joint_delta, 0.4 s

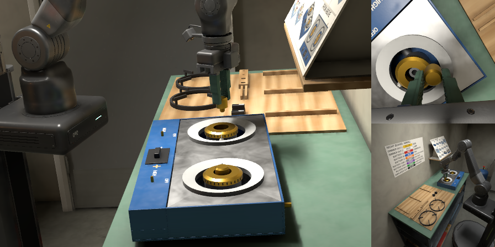R joints 0 42 81 0 57 17, 587 -66 970, 0 0 -100, 29 96 0, 27. Torso joints 499. Base. Camera 1037 -1394 1416, -36 87 -34, 93 35 -8

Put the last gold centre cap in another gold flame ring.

R547536479496483456473 B500500500
